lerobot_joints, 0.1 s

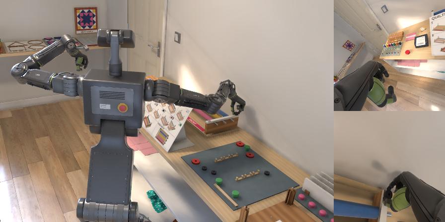R joints 42 63 -29 57 32 -73 60, 474 -700 926, -1 0 -100, 28 -96 0, 12, tips 14 27 125, 16 64 125, 7 45 69, -10 42 62, -21 40 56. L joints 83 73 -49 126 86 -89 36, 400 267 1168, 0 -1 -100, -96 27 0, 16, tips 17 -26 107, 17 -69 108, 6 -44 74, -10 -40 66, -22 -39 60. Torso joints 460. Base. Camera -1476 -281 1857, 90 1 -44, 4 -100 6
{"right_j1.pos": 42.3, "right_j2.pos": 62.9, "right_j3.pos": -28.6, "right_j4.pos": 57.1, "right_j5.pos": 32.4, "right_j6.pos": -72.9, "right_j7.pos": 60.2, "right_grip.pos": 13, "right_thumb_x.pos": 14.1, "right_thumb_y.pos": 27.2, "right_thumb_z.pos": 124.6, "right_index_x.pos": 16.2, "right_index_y.pos": 64.1, "right_index_z.pos": 125.3, "right_middle_x.pos": 6.7, "right_middle_y.pos": 44.7, "right_middle_z.pos": 69.3, "right_ring_x.pos": -9.7, "right_ring_y.pos": 42.0, "right_ring_z.pos": 61.5, "right_little_x.pos": -21.2, "right_little_y.pos": 40.4, "right_little_z.pos": 56.1, "left_j1.pos": 83.0, "left_j2.pos": 72.6, "left_j3.pos": -49.1, "left_j4.pos": 126.1, "left_j5.pos": 86.4, "left_j6.pos": -89.0, "left_j7.pos": 36.5, "left_grip.pos": 16, "left_thumb_x.pos": 16.8, "left_thumb_y.pos": -25.8, "left_thumb_z.pos": 106.6, "left_index_x.pos": 16.9, "left_index_y.pos": -68.9, "left_index_z.pos": 108.1, "left_middle_x.pos": 6.4, "left_middle_y.pos": -43.8, "left_middle_z.pos": 73.8, "left_ring_x.pos": -9.9, "left_ring_y.pos": -40.3, "left_ring_z.pos": 66.0, "left_little_x.pos": -21.6, "left_little_y.pos": -39.1, "left_little_z.pos": 59.9, "t1.pos": 460.3, "forward.pos": 0.0, "left.pos": 0.0, "turn_left.pos": 0.0}

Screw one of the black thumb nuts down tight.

{"right_j1.pos": 42.3, "right_j2.pos": 62.9, "right_j3.pos": -28.6, "right_j4.pos": 57.1, "right_j5.pos": 32.4, "right_j6.pos": -73.0, "right_j7.pos": 60.3, "right_grip.pos": 13, "right_thumb_x.pos": 16.4, "right_thumb_y.pos": 24.7, "right_thumb_z.pos": 124.7, "right_index_x.pos": 14.9, "right_index_y.pos": 66.5, "right_index_z.pos": 125.3, "right_middle_x.pos": 6.6, "right_middle_y.pos": 44.7, "right_middle_z.pos": 69.4, "right_ring_x.pos": -9.8, "right_ring_y.pos": 42.0, "right_ring_z.pos": 61.6, "right_little_x.pos": -21.5, "right_little_y.pos": 40.4, "right_little_z.pos": 55.8, "left_j1.pos": 83.0, "left_j2.pos": 72.6, "left_j3.pos": -49.1, "left_j4.pos": 126.1, "left_j5.pos": 86.5, "left_j6.pos": -89.0, "left_j7.pos": 36.5, "left_grip.pos": 16, "left_thumb_x.pos": 16.7, "left_thumb_y.pos": -25.8, "left_thumb_z.pos": 106.6, "left_index_x.pos": 17.0, "left_index_y.pos": -68.6, "left_index_z.pos": 108.2, "left_middle_x.pos": 6.5, "left_middle_y.pos": -43.9, "left_middle_z.pos": 73.9, "left_ring_x.pos": -10.0, "left_ring_y.pos": -39.7, "left_ring_z.pos": 65.7, "left_little_x.pos": -20.6, "left_little_y.pos": -39.1, "left_little_z.pos": 59.4, "t1.pos": 460.3, "forward.pos": 0.0, "left.pos": 0.0, "turn_left.pos": 0.0}
